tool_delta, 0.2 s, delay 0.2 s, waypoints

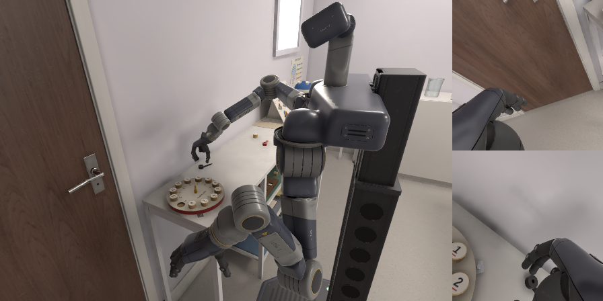R -141 543 1077, 0 100 0, -87 0 49, 46, tips 15 16 124, 23 77 125, 6 77 125, -10 40 65, -22 39 57. L -74 500 411, 0 100 0, 97 0 -23, 96, tips 15 12 123, 21 -106 124, 4 -106 125, -13 -107 122, -28 -104 102. Base. Camera 1430, -2 42 91, 100 4 0

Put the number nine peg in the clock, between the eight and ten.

R445496500500500513501t500499500i500500500m500501501r500500501l500500501 L499500500 B500499500
